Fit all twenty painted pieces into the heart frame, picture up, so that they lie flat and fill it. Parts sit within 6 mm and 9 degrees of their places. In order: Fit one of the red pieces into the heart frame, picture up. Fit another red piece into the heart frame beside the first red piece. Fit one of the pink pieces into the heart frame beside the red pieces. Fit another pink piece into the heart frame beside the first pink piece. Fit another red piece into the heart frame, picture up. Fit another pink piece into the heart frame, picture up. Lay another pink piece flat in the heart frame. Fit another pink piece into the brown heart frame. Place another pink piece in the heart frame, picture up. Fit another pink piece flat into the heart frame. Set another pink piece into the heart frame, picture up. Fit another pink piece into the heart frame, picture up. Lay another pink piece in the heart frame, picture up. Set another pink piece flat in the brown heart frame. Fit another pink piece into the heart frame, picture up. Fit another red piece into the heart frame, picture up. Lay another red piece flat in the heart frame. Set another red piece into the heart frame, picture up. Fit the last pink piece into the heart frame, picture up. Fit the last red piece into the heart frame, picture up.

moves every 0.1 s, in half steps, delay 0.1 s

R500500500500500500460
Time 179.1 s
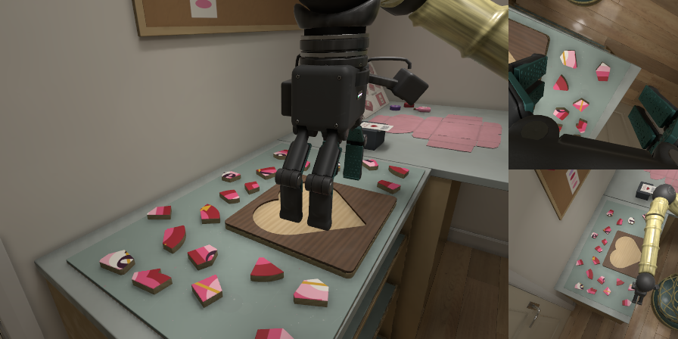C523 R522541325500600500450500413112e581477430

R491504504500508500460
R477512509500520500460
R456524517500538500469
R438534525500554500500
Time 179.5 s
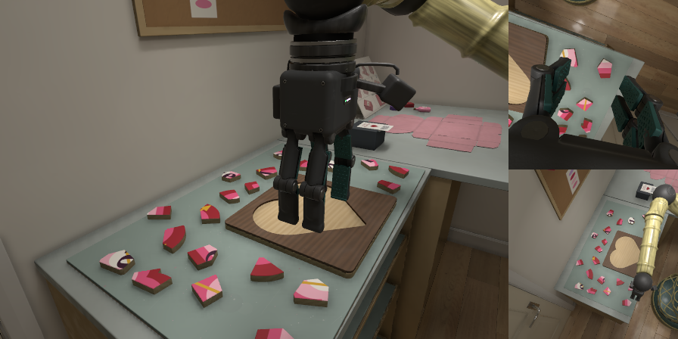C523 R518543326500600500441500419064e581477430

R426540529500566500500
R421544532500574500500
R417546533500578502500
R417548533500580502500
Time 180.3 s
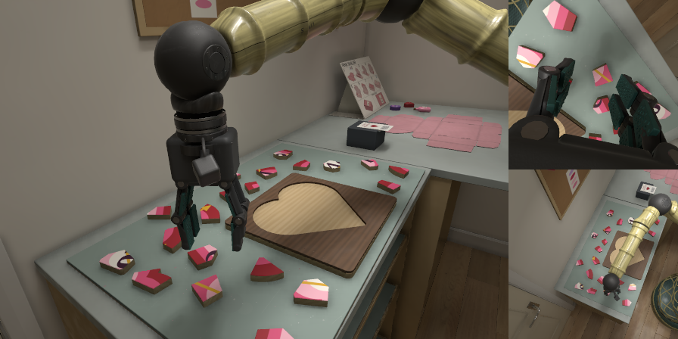C523 R483563340501600500402501519059e572480420

R421552532500578502500
R421554534500580502500
R426554529502578502500
R434548525502572502500
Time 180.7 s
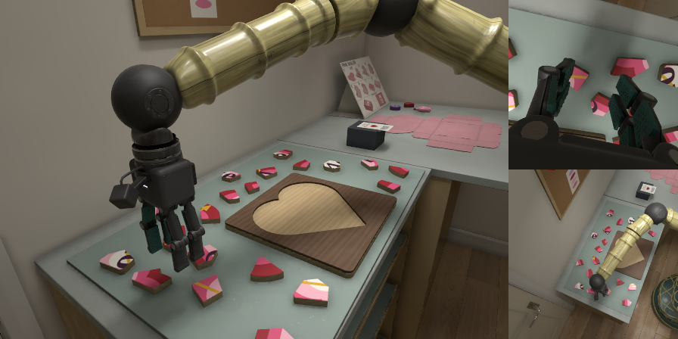C523 R468573346501600499425501566059e565486412

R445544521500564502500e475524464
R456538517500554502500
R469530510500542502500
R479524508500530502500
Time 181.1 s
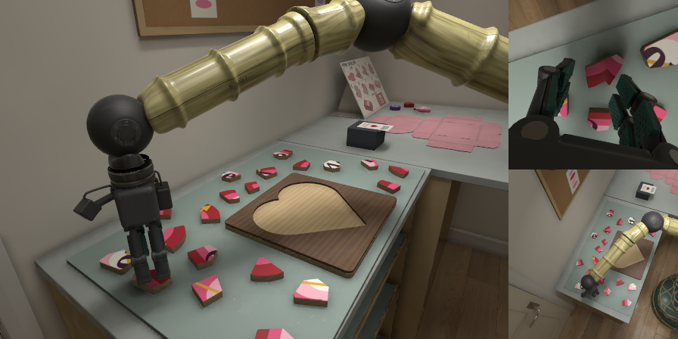C523 R455584352501600500468501595059e559492404

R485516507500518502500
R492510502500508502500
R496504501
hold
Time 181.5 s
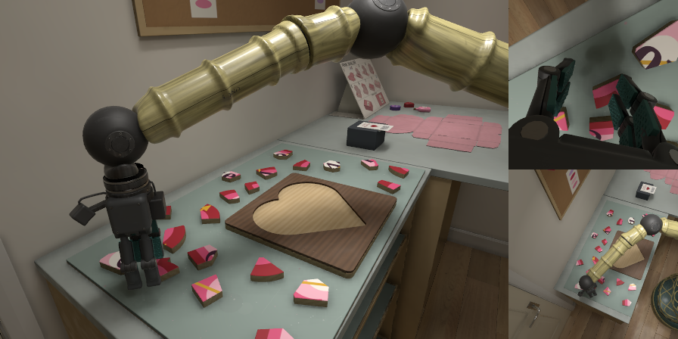C523 R452587353500600500480500598059e557495402

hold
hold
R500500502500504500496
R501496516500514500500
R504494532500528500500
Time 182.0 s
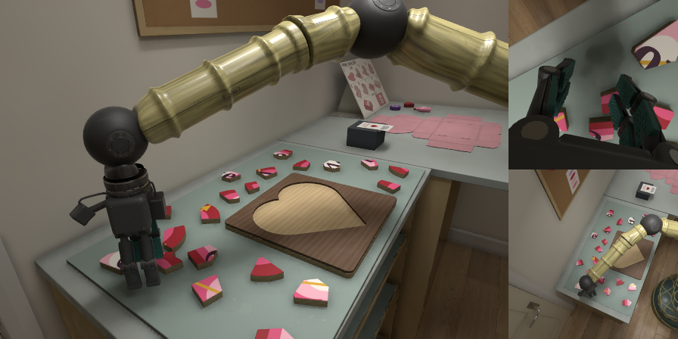C523 R452587353500600500481500598055e557495402

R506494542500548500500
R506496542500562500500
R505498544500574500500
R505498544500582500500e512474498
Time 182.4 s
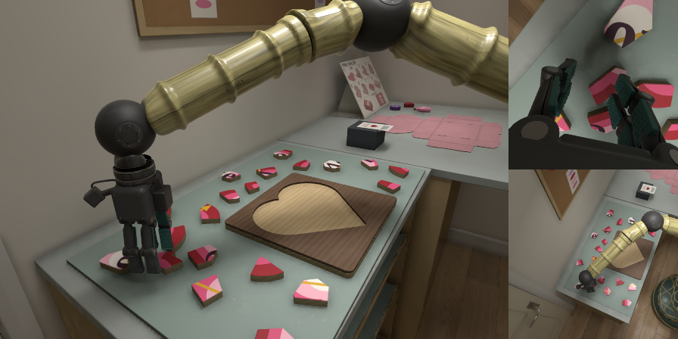C523 R453586361500600500515500599055e560492405

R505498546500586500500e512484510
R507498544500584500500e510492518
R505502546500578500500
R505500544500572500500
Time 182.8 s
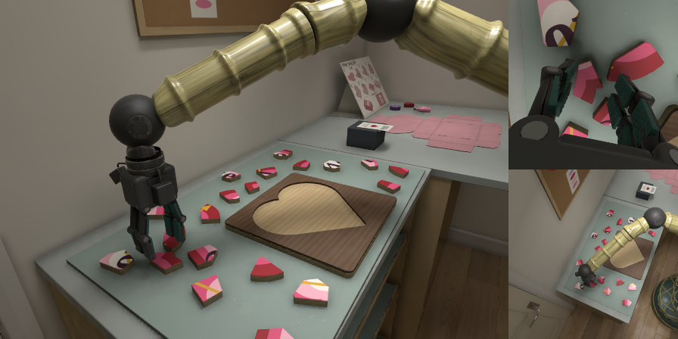C523 R454586371500600500571500571055e562488408

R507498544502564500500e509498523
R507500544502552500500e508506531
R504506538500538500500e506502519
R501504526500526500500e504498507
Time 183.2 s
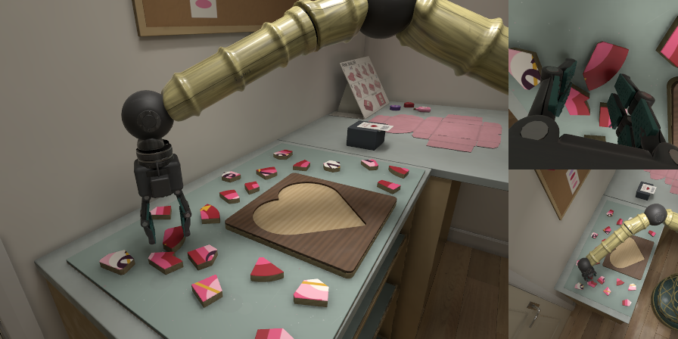C523 R455586381500600500596500529055e565487412

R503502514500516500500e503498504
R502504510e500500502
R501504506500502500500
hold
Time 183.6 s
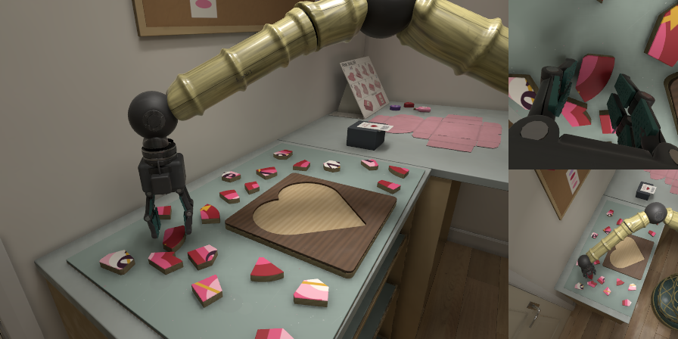C523 R456587385500600500599500516055e565487413

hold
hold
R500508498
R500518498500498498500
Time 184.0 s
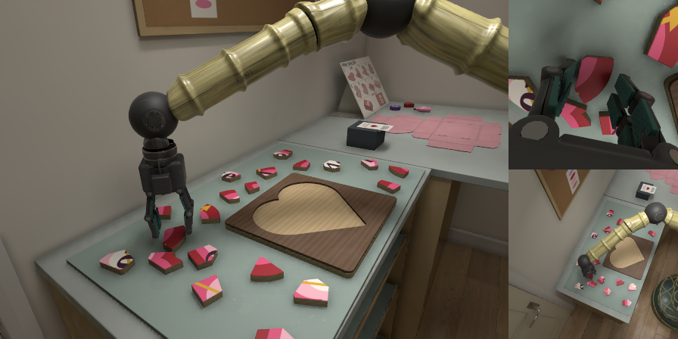C523 R456587385500600500599500516055e565487413

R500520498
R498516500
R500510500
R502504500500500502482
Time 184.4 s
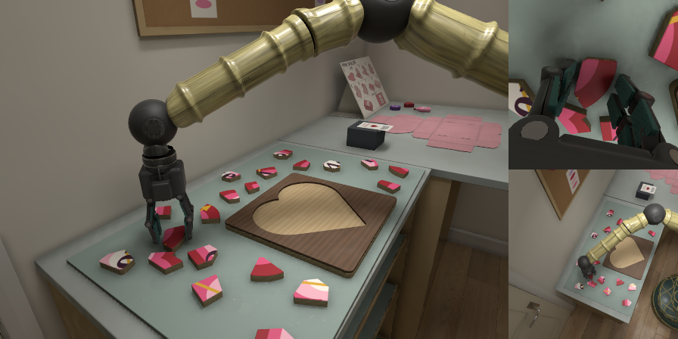C523 R455591385501600500599499517055e564489413

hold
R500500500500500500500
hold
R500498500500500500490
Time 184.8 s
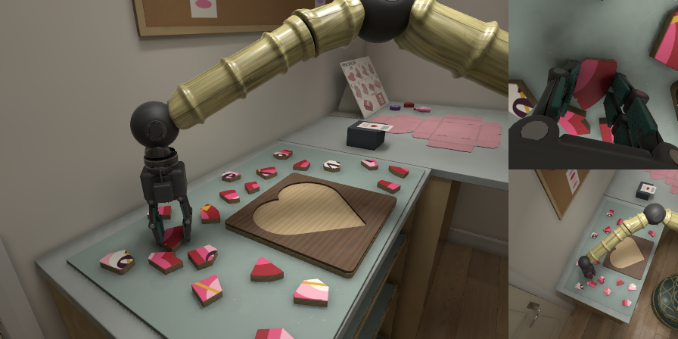C523 R456592385500600500599500517044e564489414

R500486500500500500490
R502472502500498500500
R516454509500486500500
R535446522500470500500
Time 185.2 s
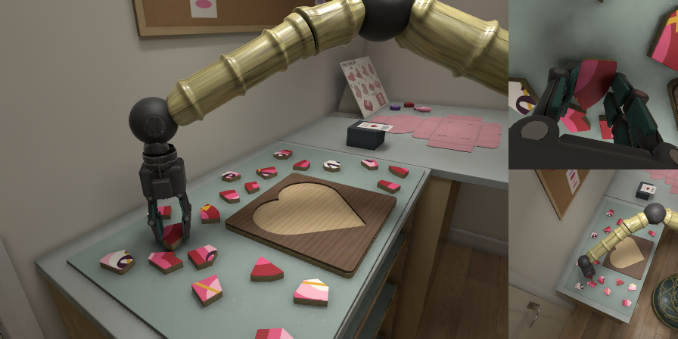C523 R456589385500600500599500517044e565488414

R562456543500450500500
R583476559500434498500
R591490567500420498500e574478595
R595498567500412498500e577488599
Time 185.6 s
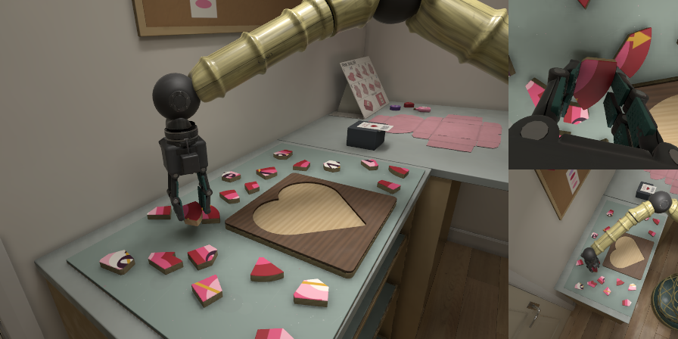C523 R468580394500600501587500550044e576480427

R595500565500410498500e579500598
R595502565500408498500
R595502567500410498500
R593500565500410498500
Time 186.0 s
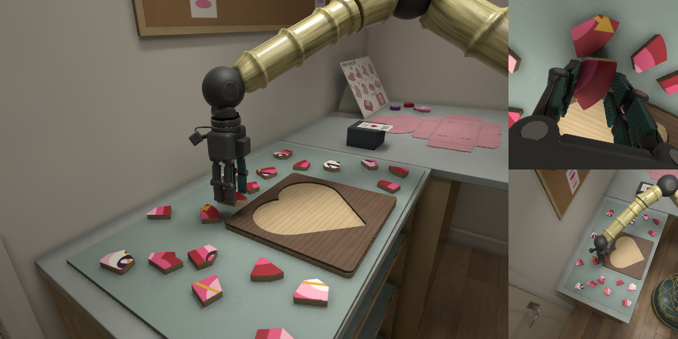C523 R488580408499600500535500594044e594479448

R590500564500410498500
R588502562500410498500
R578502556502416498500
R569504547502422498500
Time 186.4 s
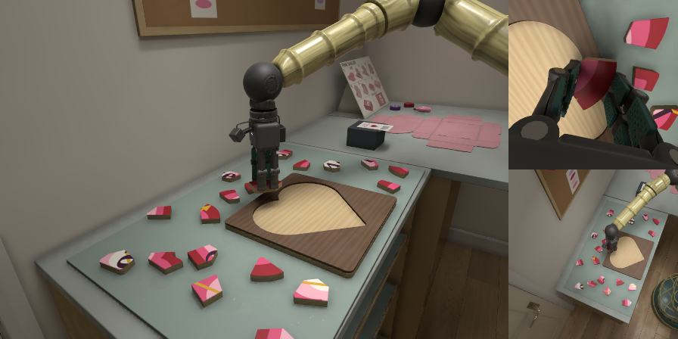C523 R508580422499600500468500595044e615484467

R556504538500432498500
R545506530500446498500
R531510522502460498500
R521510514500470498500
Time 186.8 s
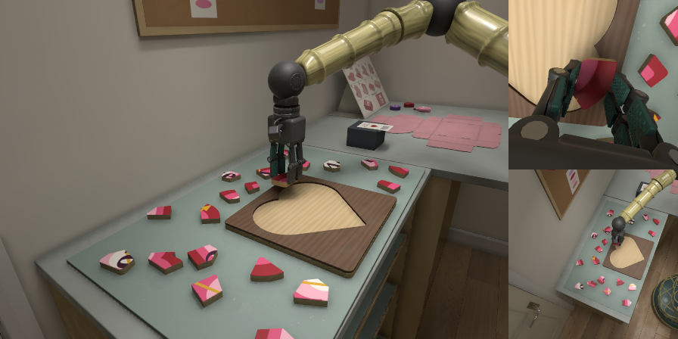C523 R521580431500600500426500567044e628489477

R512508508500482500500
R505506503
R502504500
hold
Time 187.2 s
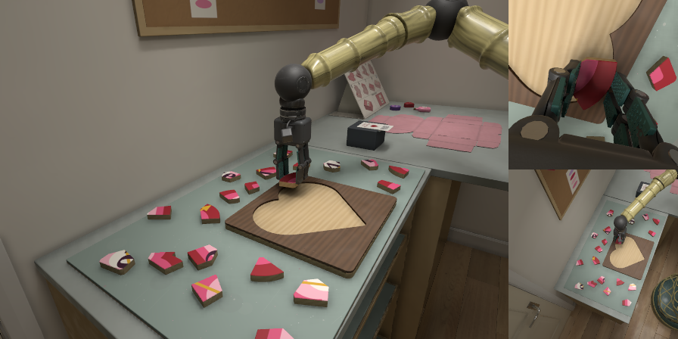C523 R524582434500600500416500555044e631492480

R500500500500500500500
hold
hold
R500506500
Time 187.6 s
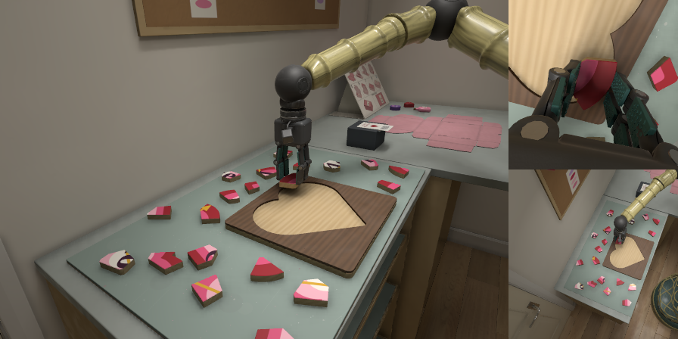C523 R524583434500600500416500555044e631492480

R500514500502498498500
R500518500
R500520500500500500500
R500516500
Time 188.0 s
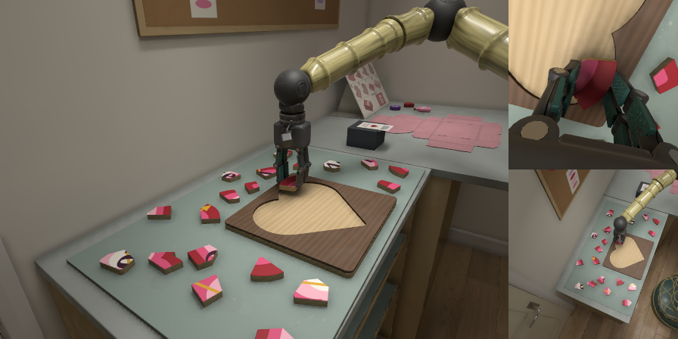C523 R524585434501600501416501554044e630493480

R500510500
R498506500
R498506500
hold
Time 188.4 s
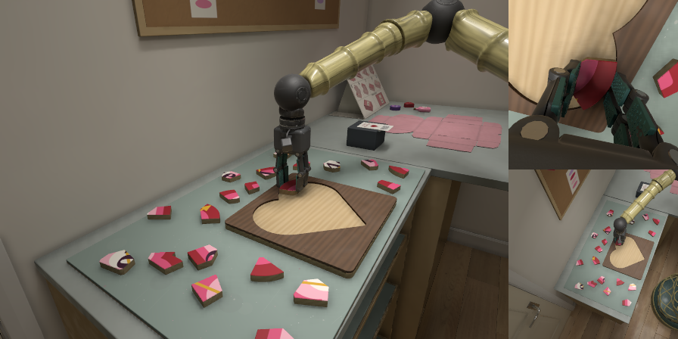C523 R524588434501600500416500554044e630494480

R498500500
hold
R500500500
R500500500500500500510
